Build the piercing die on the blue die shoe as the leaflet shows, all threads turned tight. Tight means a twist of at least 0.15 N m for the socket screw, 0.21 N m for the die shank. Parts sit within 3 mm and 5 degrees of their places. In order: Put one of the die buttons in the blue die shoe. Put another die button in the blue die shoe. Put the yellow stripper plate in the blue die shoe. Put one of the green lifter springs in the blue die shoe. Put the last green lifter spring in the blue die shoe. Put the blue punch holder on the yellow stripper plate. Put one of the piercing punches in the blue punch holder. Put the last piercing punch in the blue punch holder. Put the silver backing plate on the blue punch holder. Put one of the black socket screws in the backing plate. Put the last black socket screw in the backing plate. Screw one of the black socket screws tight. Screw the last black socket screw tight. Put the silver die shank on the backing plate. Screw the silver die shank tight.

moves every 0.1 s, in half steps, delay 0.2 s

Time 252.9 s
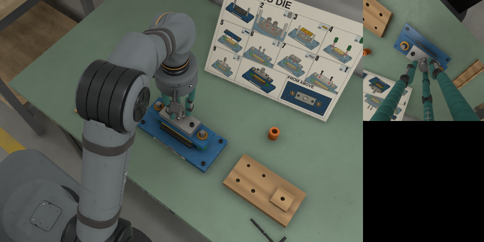C561 R489703372500600500433500426035e471606320

R500500500500386500500
R500500500499386498500
R500500500499392498500
R498500501500434500500
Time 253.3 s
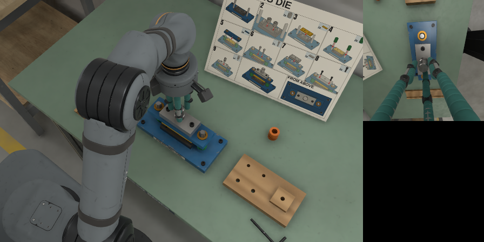C561 R489703371500600500514501401035e471605320

R500500500500478500500
hold
hold
R500500500500550500465
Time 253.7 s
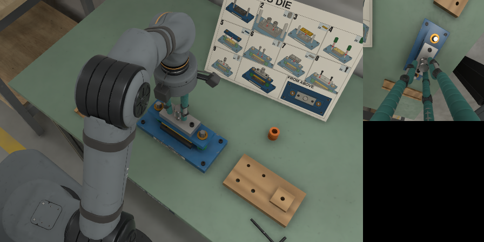C561 R489703372500600500552500415035e471604321

R500500500500598500500
R500500500500614500500
R500500500501616502500e498510497
R499500503501616502500
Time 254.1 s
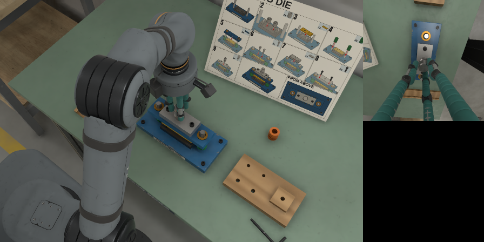C561 R489703371500600500507500400027e471604321

R498500501500614500500
R499500503500614500500
R500500500501616502500e498512494
R500500500501614502500
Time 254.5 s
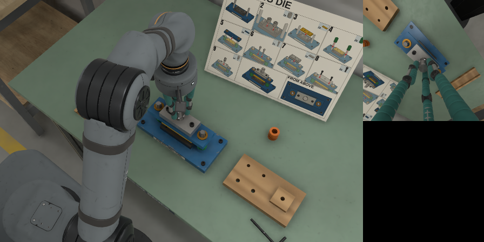C561 R489703371500600500428500431026e471606321

R500500500501614502500
R498500501501616502500
R498500501501616502500
R498500501503614501500
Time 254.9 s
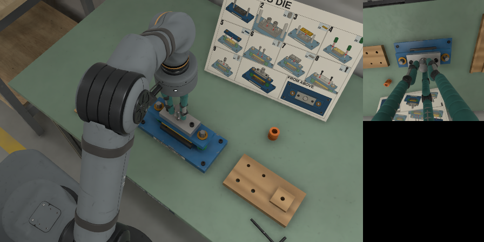C561 R489704371500600499400500500026e471608320

R500500500503614501500e497508492
R500500500501616502500
R500500500500616500500
R498500501502614499500e495510496
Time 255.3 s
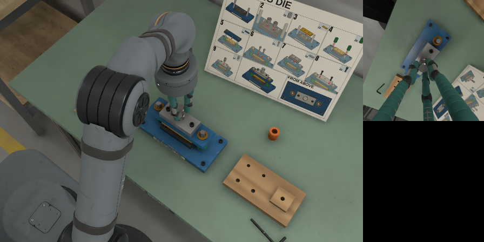C561 R489704371500600500445500583026e470609320

R498500501502614499500
R500500500500614500500
R500500500500616500500
R500500500502616499500e493510493
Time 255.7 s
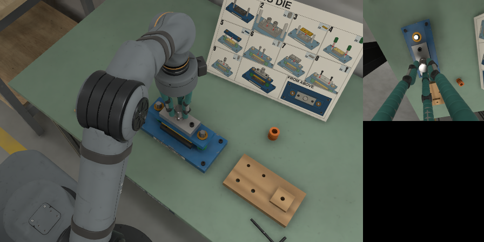C561 R489704371500600500529500596026e470611319

R500500500500614500500
R500500500500614500500
R500500500500616500500
R500500500502616499500
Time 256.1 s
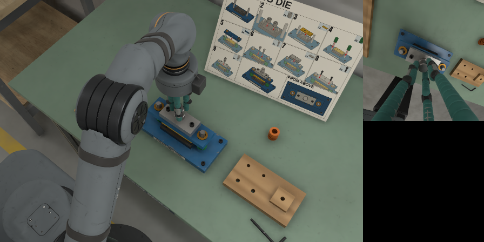C561 R489704372500600500592500539026e469613319

R500500500500608500500
R501500502500566500500
R500500500500522500500
hold
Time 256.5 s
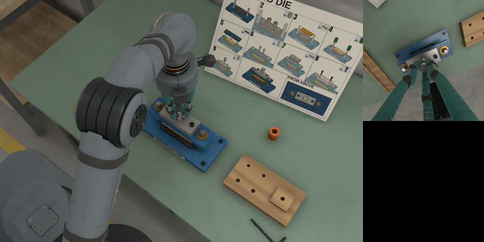C561 R489704372500600500594500466026e469614319

hold
R500500500500452500510
R500500500500402500508
R500500500500386500500
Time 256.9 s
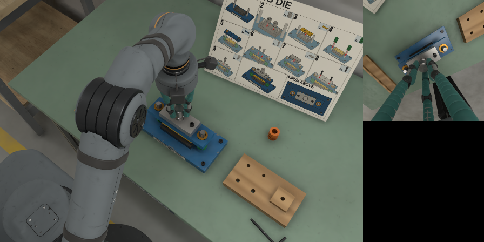C561 R489704372500600500592500461027e469614318

R500500500500386500500
R498500501500384500500
R498498501500384500500
R501500502502386499500e501498502
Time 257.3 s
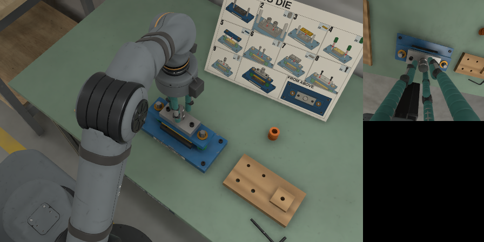C561 R489704372500600500590500545035e470612319

R502500499500386500500
R499500498500384500500
R501500502500386500500
R501500502500386500500
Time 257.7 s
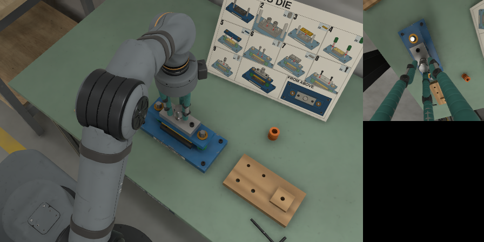C561 R489704371500600500523500597035e470610319

R500500500500386500500
R500500500500386500500
R500500500499386498500e498500501
R500500500499384498500
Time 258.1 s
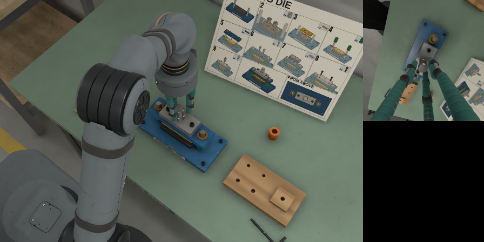C561 R489704372499600500440500580035e471608320

R499500498500384500500
R500500500500386500500
R501500502500386500500
R500500500500386500500
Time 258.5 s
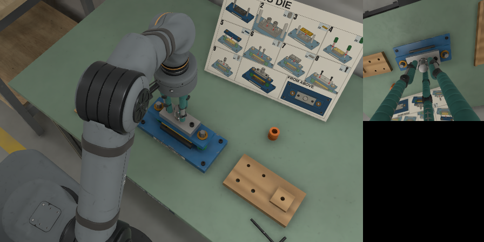C561 R489704372500600500400500505035e471607320

R500500500500386500500
R500500500499384498500e498498501
R500500500499384498500
R499500498500386500500
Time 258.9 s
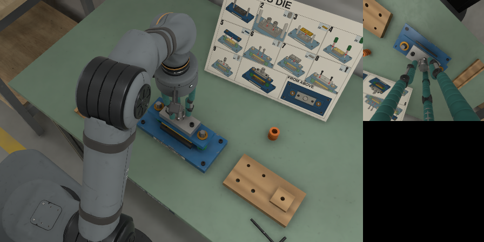C561 R489704372499600500432500426035e471605321

R500500500500386500500
R500500500499384498500
R500500500499392498500e500502500
R500500500500434500500
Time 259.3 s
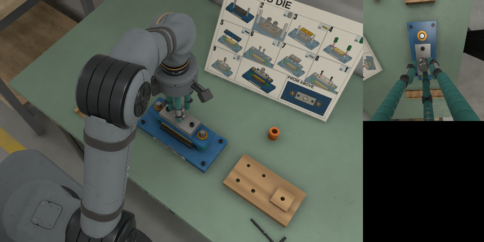C561 R489704372499600500513500401035e471604321

R500500500500478500500
hold
hold
R500500500500550500465
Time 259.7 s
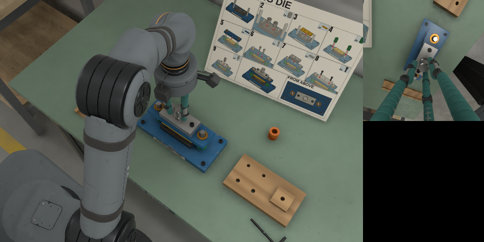C561 R489704372500600500552500415035e471604321

R499500498500598500500
R500500500500614500500
R500500500500614500500
R500500500500616500500
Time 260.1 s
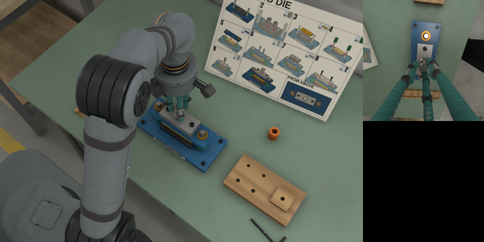C561 R489704372500600500518500402031e471604321

R498500501501616502500
R498500501501614502500
R498500501500614500500
R498500501501616502500
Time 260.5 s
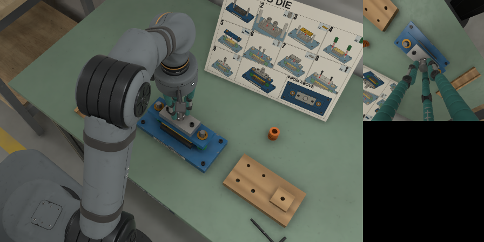C561 R489704371500600500428500431027e471604321

R498500501501616502500
R498500501501614502500e494520492
R498500501501614502500
R498500501503616501500
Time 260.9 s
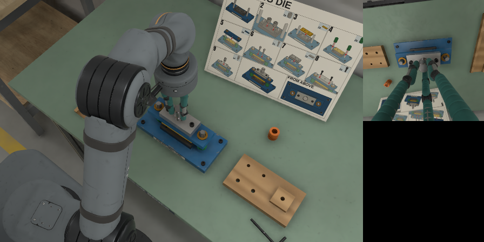C561 R489704371500600499401500511026e471605321

R499500503501616502500
R499500503501614502500e498512497
R498500501502614499500
R498500501502614499500
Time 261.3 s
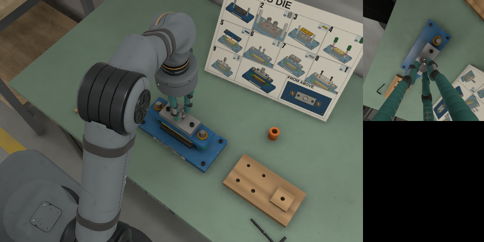C561 R489704371500600499445500584026e471608320

R499500503501616502500
R499500503500616500500
R498500501502614499500
R500500500502614499500e494510492
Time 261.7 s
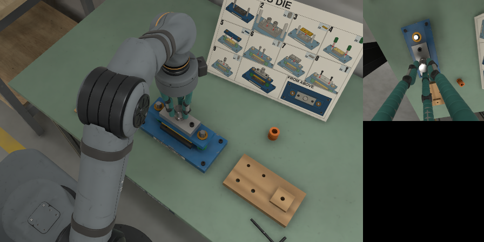C561 R489704371500600499529501596026e470610320

R501500502500616500500
R500500500500616500500
R500500500502614499500
R500500500500614500500e495514496
